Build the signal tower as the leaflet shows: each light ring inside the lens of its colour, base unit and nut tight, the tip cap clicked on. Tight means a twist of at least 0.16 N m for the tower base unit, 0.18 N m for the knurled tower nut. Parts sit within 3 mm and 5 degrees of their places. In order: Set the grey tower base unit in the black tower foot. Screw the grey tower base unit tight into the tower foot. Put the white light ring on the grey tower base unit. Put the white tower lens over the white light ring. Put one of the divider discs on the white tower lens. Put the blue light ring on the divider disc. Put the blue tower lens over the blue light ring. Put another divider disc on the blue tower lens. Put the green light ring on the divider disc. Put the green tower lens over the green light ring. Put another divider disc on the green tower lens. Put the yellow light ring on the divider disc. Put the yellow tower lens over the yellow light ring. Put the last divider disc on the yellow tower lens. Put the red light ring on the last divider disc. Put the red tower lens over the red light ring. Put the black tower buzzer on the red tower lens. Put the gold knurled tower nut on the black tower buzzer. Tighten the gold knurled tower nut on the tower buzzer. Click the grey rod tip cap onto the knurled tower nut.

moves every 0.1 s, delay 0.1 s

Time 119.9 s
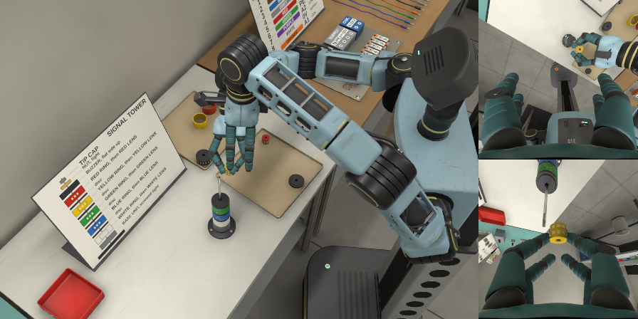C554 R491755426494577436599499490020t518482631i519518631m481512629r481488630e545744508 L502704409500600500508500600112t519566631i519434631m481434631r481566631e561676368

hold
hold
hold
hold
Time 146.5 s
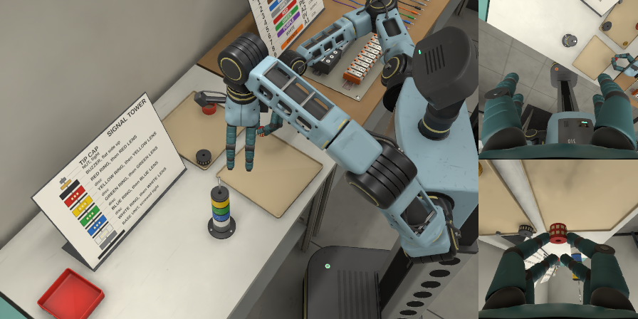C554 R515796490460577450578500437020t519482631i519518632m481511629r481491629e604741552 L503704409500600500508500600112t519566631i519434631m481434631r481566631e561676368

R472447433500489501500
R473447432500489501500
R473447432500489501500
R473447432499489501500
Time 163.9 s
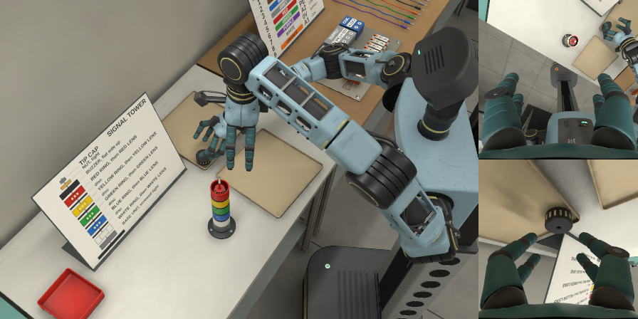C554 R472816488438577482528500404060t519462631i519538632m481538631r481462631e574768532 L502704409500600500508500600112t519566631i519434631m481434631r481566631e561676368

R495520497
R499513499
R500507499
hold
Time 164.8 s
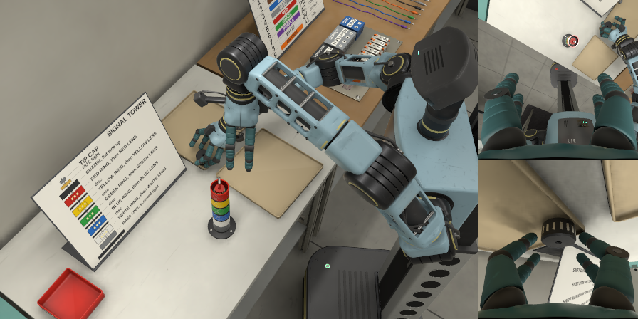C554 R470823487438577482528500404056t519464631i519536632m481536631r481464631e573770530 L503704409501600500508500600112t519566631i519434631m481434631r481566631e561676368

Rt500504500i500496500m500496500r500504500
Rt500503499i500494499m500495499r500505499
Ri500493499m500496499r500504499
Rt500505499i500491499m500493499r500507499
Rt500505499
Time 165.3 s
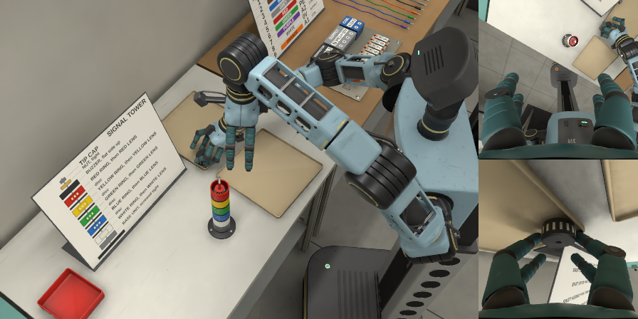C554 R470823487438577482528500404045t519470631i519531631m481527630r481474631e573770530 L502704409501600500508500600112t519566631i519434631m481434631r481566631e561676368

hold
hold
hold
R501492499
R501480499
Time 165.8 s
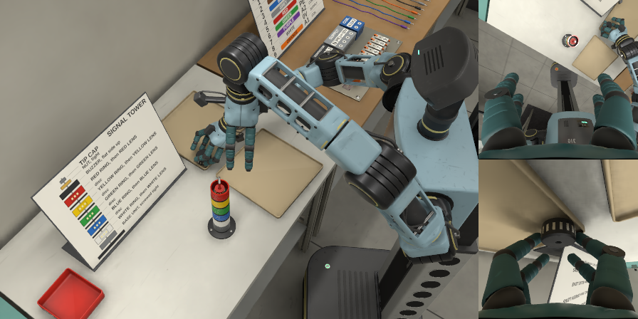C554 R470823487438577482528500404044t519470631i519531631m481523630r481478630e573770530 L503704409501600500508500600112t519566631i519434631m481434631r481566631e561676368

R502464497500499500500
R503449493500496500500
R505440482500491500500e492479508
R509435468500483500500
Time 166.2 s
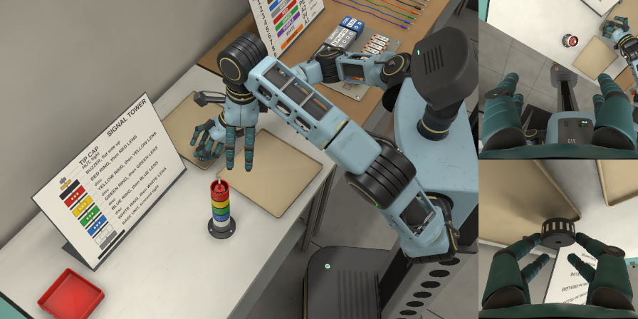C554 R470811486439577481529500404044t519470631i519531631m481523630r481478630e572766532 L502704409501600500508500600112t519566631i519434631m481434631r481566631e561676368

R512434455500476500500
R515435447500471500500
R516435442500469500500
R517435441500468500500
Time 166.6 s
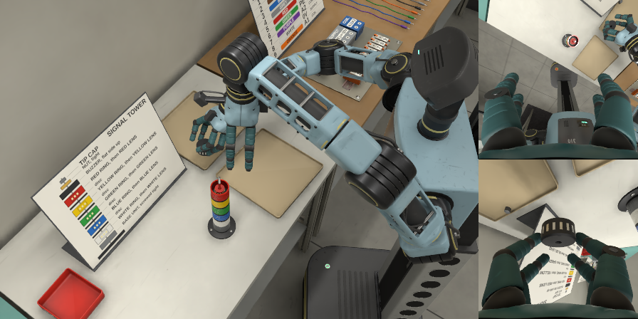C554 R474791472445577467552500414044t519470631i519531631m481522630r481478630e567760532 L503704409501600500508500600112t519566631i519434631m481434631r481566631e561676368

R517434440500468500500
R517435440500467500500
R517436440500468500500
R518438440500469500500
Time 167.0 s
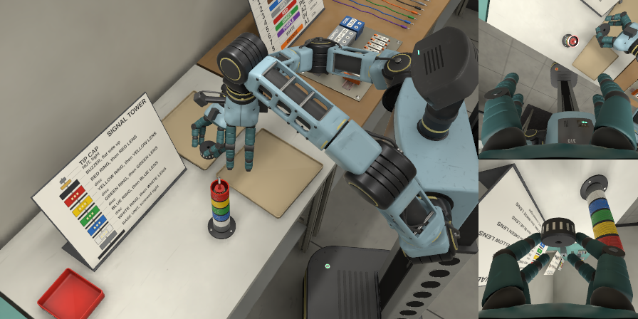C554 R479771454460577450578500437044t519470631i519531631m481522630r481478630e557753524 L502704409501600500508500600112t519566631i519434631m481434631r481566631e561676368

R518448442500474500500
R517464444499481500500
R516481449499488500500
R513493456
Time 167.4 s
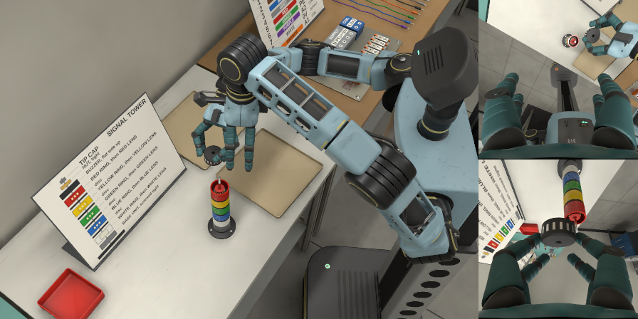C554 R484756435475577441592500461044t519470631i519531631m481522630r481478630e548747513 L502704409501600500508500600112t519566631i519434631m481434631r481566631e561676368

R510498468
R506500482
hold
hold
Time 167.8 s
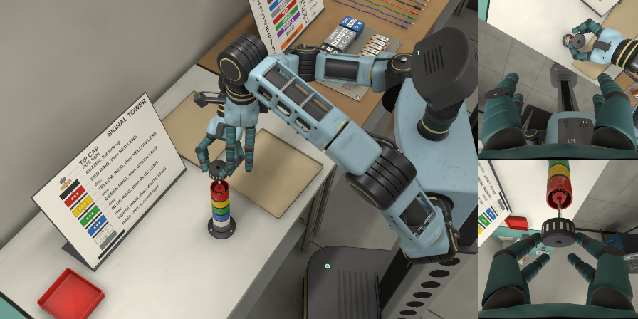C554 R487755425477577440593500464044t519470631i519531631m481522630r481478630e546746509 L502704409501600500508500600112t519566631i519434631m481434631r481566631e561676367

hold
R502503500
R502508499
R502513499
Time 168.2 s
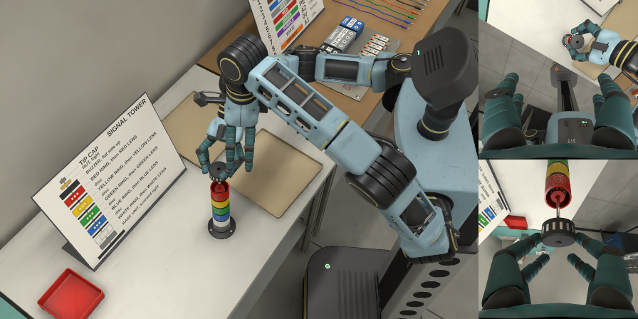C554 R487756425477576440593500464044t519470631i519531631m481522630r481478630e546747509 L502704409501600500508500600112t519566631i519434631m481434631r481566631e561676367

R501518500
R501527500
R501534500
R501533500
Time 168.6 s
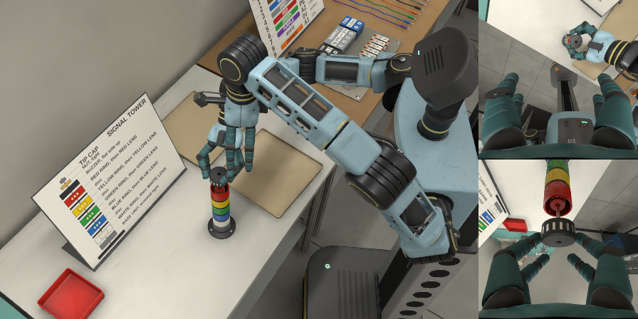C554 R487764425477576440593500464044t519470631i519531631m481522630r481478630e548751510 L502704409501600500508500600112t519566631i519434631m481434631r481566631e561676367

R501526500
R501515500
R502507500
hold
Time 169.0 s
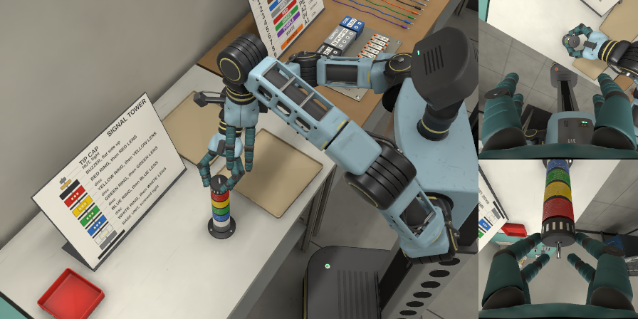C554 R487770425477576440593500464044t519470631i519531631m481522630r481478630e549754511 L502704409501600500508500600112t519566631i519434631m481434631r481566631e561676367

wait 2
Rt500502500i500496499
R501499500t500501500i500501500
Rt500498500i500502500m500502500r500498500
R502499502t500496500i500504500m500505500r500495500
R506499511t500491500i500508500m500513501r500486501
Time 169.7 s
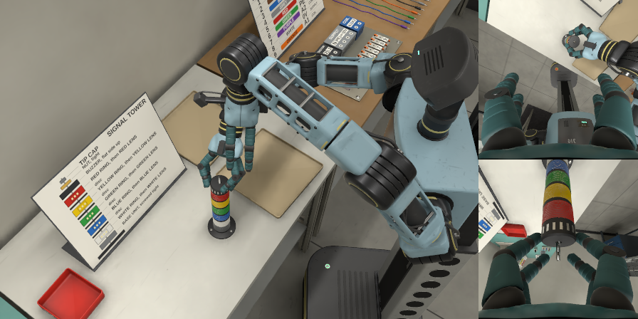C554 R487770425477576440593500464048t519469631i519533631m481523630r481477630e549754511 L502704409501600500508500600112t519566631i519434631m481434631r481566631e561676367

R510499522t500493500i500507500m500513501
R514500535500502500500t500497500i500503500
R516503545500503500500r500495500
R516510554500509500500
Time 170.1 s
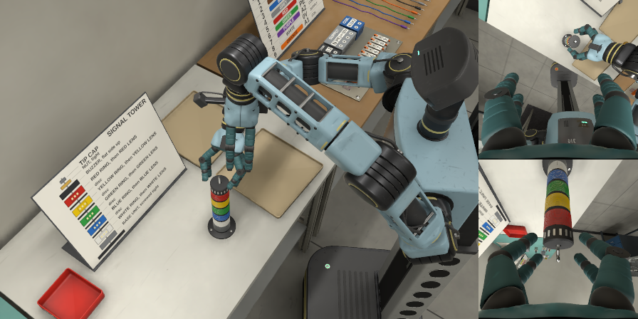C554 R490770432476576440593500463060t519462631i519539631m481536631r481465631e554755519 L502704409501600500508500600112t519566631i519434631m481434631r481566631e561676367

R515518561501514500500
R514526567501521500500m500501500
R513531571500525499500
R512534573500528499500
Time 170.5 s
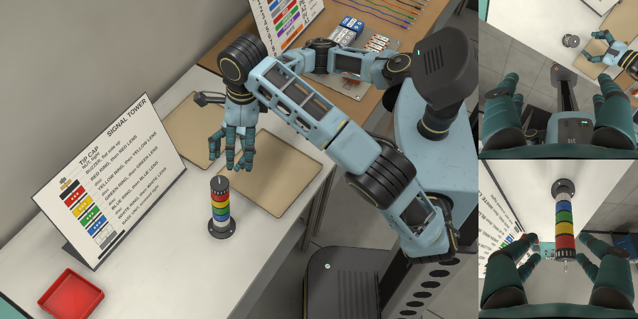C554 R494776452466576445585501448060t519462631i519538631m481537631r481463631e568757534 L502704409501600500508500600112t519566631i519434631m481434631r481566631e561676367

R511535573500529499500
R511536573501529500500
R511536573501529500500
R511535573501529500500
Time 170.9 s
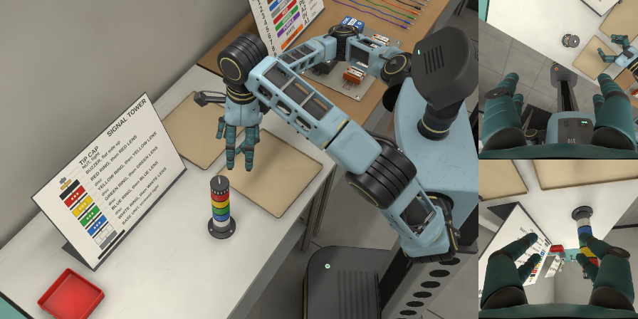C554 R497788476451576458565500424060t519462631i519538631m481537631r481463631e587754546 L503704409501600500508500600112t519566631i519434631m481434631r481566631e561676368

R512535573501529500500
R512535573501529500500
R512535573500529500500
R511534571500529500500
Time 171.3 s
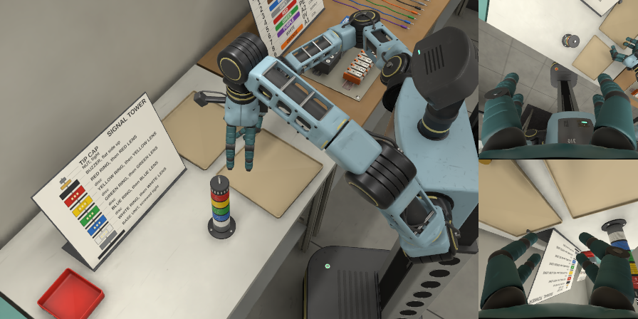C554 R500799500440576476537500407060t519462631i519538631m481537631r481463631e600746551 L503704409501600500508500600112t519566631i519434631m481434631r481566631e561676368

R511532568500528500500
R510527557501523499500
R508520543501517499500
R505512526501511500500
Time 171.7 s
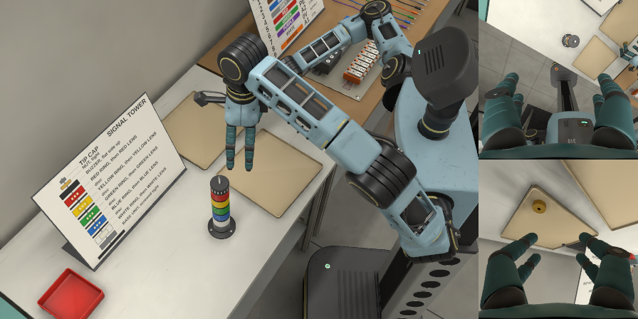C554 R503809521436577494509499400060t519462631i519538631m481537631r481463631e606742552 L503704409501600500508500600112t519566631i519434631m481434631r481566631e561676368

hold
hold
hold
hold
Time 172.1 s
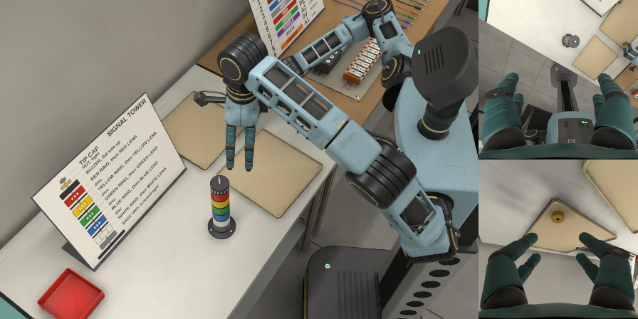C554 R504812526435576499502500400060t519462631i519538631m481537631r481463631e606741552 L503704409501600500508500600112t519566631i519434631m481434631r481566631e561676368

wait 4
R501498498
hold
hold
hold
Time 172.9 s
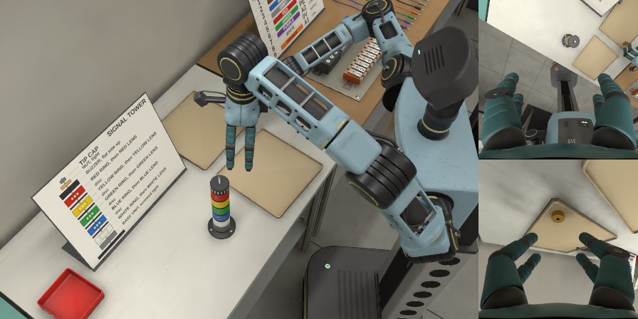C554 R504811526435576499502500400060t519462631i519538631m481537631r481463631e606741552 L503704409501600500508500600112t519566631i519434631m481434631r481566631e561676368

hold
R496504495500504499500t500512500i500488500m500489500r500511500
R490509491500509499500
R484515486500515500500t500501500i500498500m500498500r500502500e478535491
R481518484500519500500t500506499i500489498m500489498r500511498
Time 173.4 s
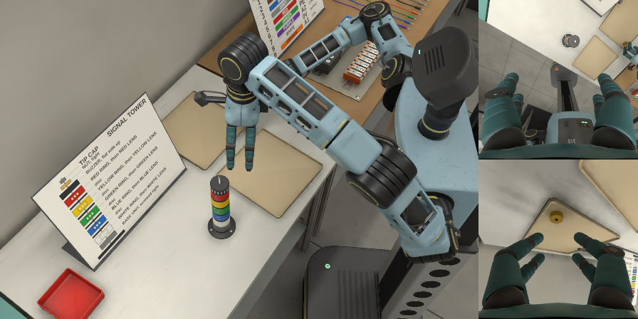C554 R501814524436577504494500400042t519472631i519529632m481529631r481471631e603747551 L503704409500600500508500600112t519566631i519434631m481434631r481566631e561676368

R483520485501518500500t500502500i500497500m500497500r500503500
R487520487501514500500t500509498i500486497m500487497r500513497
R493518492501509501500t499500500i500499500m500500501r500500501
R497515495t500499501i500502501m500502501r500498501
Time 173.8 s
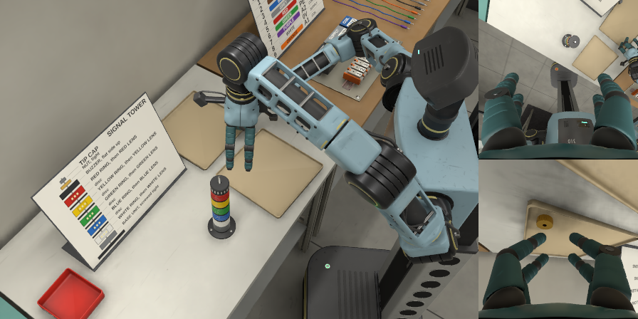C554 R496821521438577515478500403028t519477630i519521630m481521630r481479630e596758547 L502704409501600500508500600112t519566631i519434631m481434631r481566631e561676368

Rt500497501i500505501m500505501
hold
R497502498500500500500
R493501497r500499500
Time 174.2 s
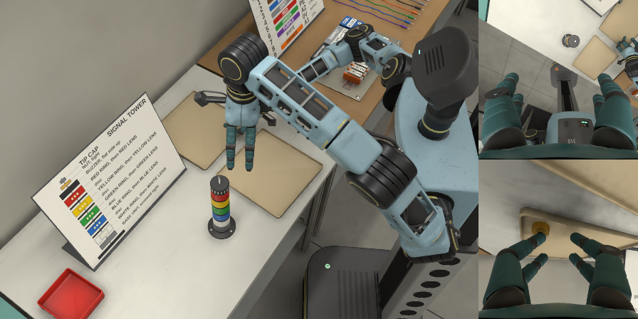C554 R496823520438577516476500403035t519474631i519526631m481526631r481475631e595760546 L503704409500600500508500600112t519566631i519434631m481434631r481566631e561676368

R489501495
R487501495
R487501494
R488501495
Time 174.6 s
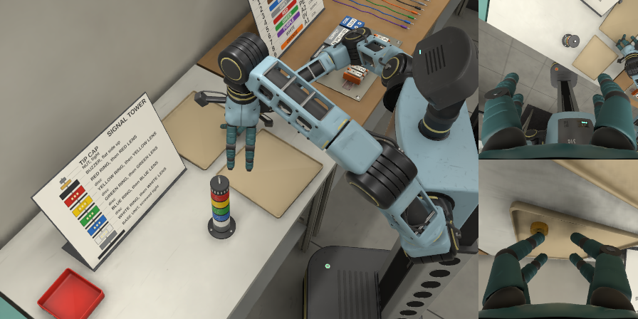C554 R492823519438577516476501403037t519473631i519526631m481526631r481474631e593762544 L503704409500600500508500600112t519566631i519434631m481434631r481566631e561676368

R491501496
R495499498t500502501
R499493499
R503485501499497500500
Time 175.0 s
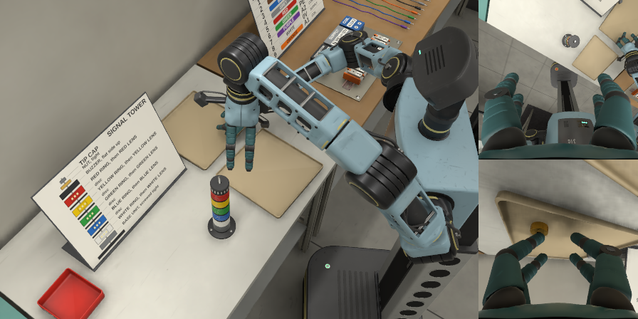C554 R490822519438577516476501403036t519473632i519526631m481526631r481474631e591763543 L503704409500600500508500600112t519566631i519434631m481434631r481566631e561676368

R513477508500490500500
R524472516500482500500t500500499
R529473518500479501500
R527477517500480501500
